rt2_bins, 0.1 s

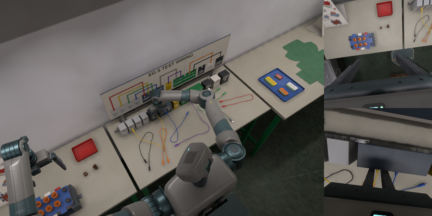R 707 -165 55, 0 0 -100, 0 -100 0, 21. L 428 552 542, 0 0 -100, 0 -100 0, 128. Base. Camera -138 263 1513, 50 -28 -82, -53 -85 -4

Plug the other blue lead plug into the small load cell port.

0 125 128 136 128 128 128 214 128 128 128 128 128 128 0 128 128 128
